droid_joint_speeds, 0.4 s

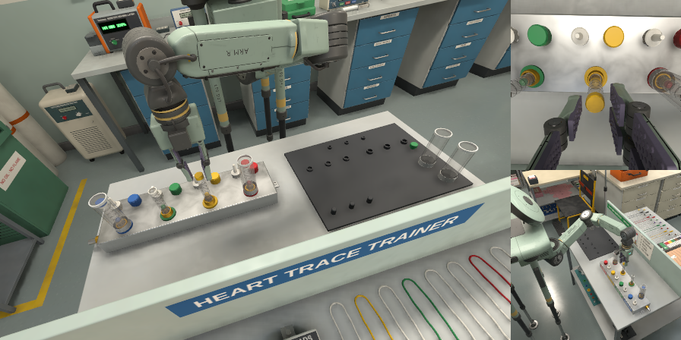R joints -23 112 78 97 66 98 101, 649 -246 167, 0 0 -100, -1 100 0, 29. Torso joints 605. Base. Camera 1040 -175 521, -69 11 -71, 26 96 -11

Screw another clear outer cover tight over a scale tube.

[-0.23, 0.09, -0.11, 0.02, -0.11, 0.08, -0.23, 0.58, 0.000, 0.000, 0.000, 0.000]
